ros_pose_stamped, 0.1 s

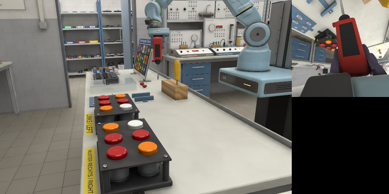R 541 -130 274, 16 41 -90, -94 34 -1, 41. Base. Camera 831 952 335, -21 -94 -28, -97 23 -3
pose: {position: {x: 0.5414, y: -0.1297, z: 0.2735}, orientation: {x: -0.559, y: 0.797, z: 0.128, w: 0.188}}
gripper: {position: 0.0414}
base: {forward: 0.0000, left: 0.0000, turn_left: 0.000}

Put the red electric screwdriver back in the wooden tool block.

pose: {position: {x: 0.4947, y: -0.1605, z: 0.2663}, orientation: {x: -0.636, y: 0.732, z: 0.162, w: 0.182}}
gripper: {position: 0.0318}
base: {forward: 0.0000, left: 0.0001, turn_left: 0.000}
